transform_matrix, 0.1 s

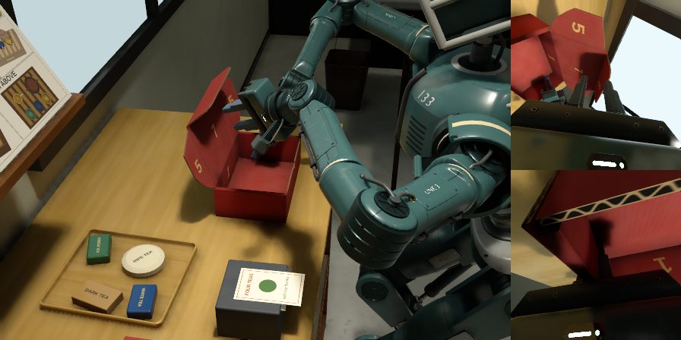R 486 -113 820, 44 1 -90, -1 100 0, 9. L 477 119 1054, 76 -47 -46, 50 -2 86, 31. Base. Camera 220 1124 1644, 18 -80 -57, -98 -20 -3
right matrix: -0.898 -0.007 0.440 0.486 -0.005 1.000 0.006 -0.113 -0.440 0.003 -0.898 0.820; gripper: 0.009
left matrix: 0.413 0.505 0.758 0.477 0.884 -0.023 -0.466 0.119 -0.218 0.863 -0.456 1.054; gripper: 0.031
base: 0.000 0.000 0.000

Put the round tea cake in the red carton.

right matrix: -0.895 0.002 0.447 0.493 0.001 1.000 -0.002 -0.114 -0.447 -0.002 -0.895 0.817; gripper: 0.007
left matrix: 0.459 0.536 0.709 0.480 0.875 -0.133 -0.465 0.156 -0.155 0.834 -0.530 1.052; gripper: 0.071
